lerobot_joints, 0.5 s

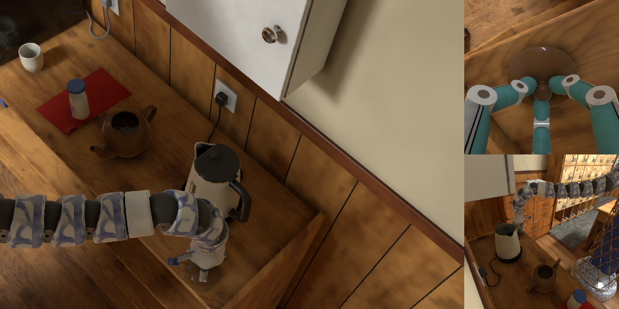R joints -1 21 21 6 -162 31 106, 773 -574 44, 0 0 -100, 79 62 0, 15, tips 0 -15 147, 14 9 147, -13 8 146. Torso joints 706. Camera 328 -906 1459, 44 31 -84, 69 -71 10
{"j1.pos": -1.0, "j2.pos": 20.8, "j3.pos": 20.7, "j4.pos": 5.9, "j5.pos": -162.4, "j6.pos": 30.7, "j7.pos": 105.7, "grip.pos": 11, "thumb_x.pos": 0.0, "thumb_y.pos": -14.8, "thumb_z.pos": 147.0, "index_x.pos": 14.2, "index_y.pos": 8.9, "index_z.pos": 147.2, "middle_x.pos": -13.4, "middle_y.pos": 7.6, "middle_z.pos": 146.1, "t1.pos": 705.8}

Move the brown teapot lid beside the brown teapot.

{"j1.pos": -7.2, "j2.pos": 18.7, "j3.pos": 25.8, "j4.pos": 10.8, "j5.pos": -152.8, "j6.pos": 36.0, "j7.pos": 111.8, "grip.pos": 0, "thumb_x.pos": 0.0, "thumb_y.pos": -5.8, "thumb_z.pos": 142.0, "index_x.pos": 3.2, "index_y.pos": 0.9, "index_z.pos": 140.2, "middle_x.pos": -4.4, "middle_y.pos": 1.6, "middle_z.pos": 141.1, "t1.pos": 705.7}
